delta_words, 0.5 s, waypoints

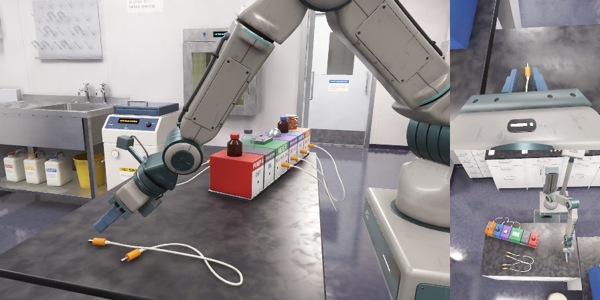R -234 293 590, -72 69 13, 18 1 98, 32. Base. Camera 1203, 0 24 97, 100 -1 0

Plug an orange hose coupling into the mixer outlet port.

R left 16 down 49 away 9 cw 2 B500500500
